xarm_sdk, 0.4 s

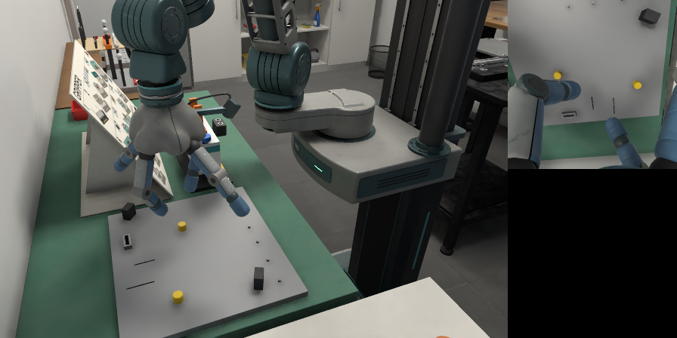R 509 213 998, -1 0 -100, 79 61 -1, 50, tips 0 -32 158, 124 0 138, 0 37 158, -124 0 138. Base. Camera 576 738 1359, -30 -79 -53, -93 36 -1
arm.set_servo_cartesian([508.9, 213.3, 997.8, -179.3, -0.3, 127.9])
arm.set_gripper_position(265)
arm.move_thumb(0.0, -32.1, 157.6)
arm.move_index(124.0, 0.0, 137.9)
arm.move_middle(0.0, 36.9, 157.7)
arm.move_ring(-123.9, 0.0, 138.2)
base.move(0.0, 0.0, 0.0)

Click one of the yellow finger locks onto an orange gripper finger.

arm.set_servo_cartesian([532.3, 285.6, 923.9, -180.2, -0.1, 121.6])
arm.set_gripper_position(152)
arm.move_thumb(0.0, -22.5, 157.6)
arm.move_index(124.1, 0.0, 137.8)
arm.move_middle(0.0, 24.4, 157.7)
arm.move_ring(-123.6, 0.0, 138.8)
